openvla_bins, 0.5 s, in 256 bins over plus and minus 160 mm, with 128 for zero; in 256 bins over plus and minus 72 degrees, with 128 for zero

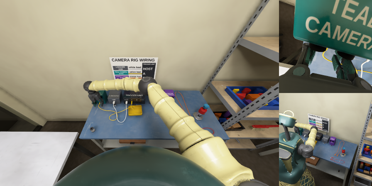R -397 106 908, 0 69 73, 100 0 0, 55. Base. Camera 780, 0 -70 -72

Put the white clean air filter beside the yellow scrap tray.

131 136 83 139 110 128 126 128 128 128
